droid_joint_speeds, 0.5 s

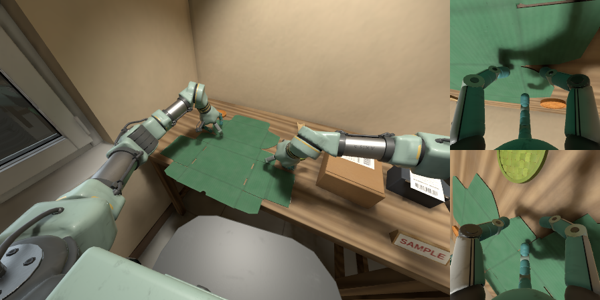R joints 95 29 -106 109 -143 74 70, 574 -68 28, 50 17 -85, -86 4 -50, 58, tips 0 -38 146, 32 17 146, -32 18 147. L joints 70 30 -53 62 -143 96 100, 701 244 26, 34 -22 -91, -21 93 -31, 59, tips 0 37 146, 32 -19 146, -33 -19 146. Torso joints 257. Base. Camera 104 24 496, 68 20 -70, 29 -96 0

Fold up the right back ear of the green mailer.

[0.04, 0.00, -0.04, 0.10, -0.03, 0.03, 0.09, 0.57, 0.000, 0.000, 0.000, 0.001, 0.002, 0.000, 0.000, 0.000, 0.000, -0.02, 0.02, 0.00, 0.11, -0.02, 0.03, 0.06, 0.57, 0.000, 0.002, 0.001, 0.000, 0.000, 0.000, 0.000, 0.000, 0.000, -0.002, 0.000, 0.000, 0.000]
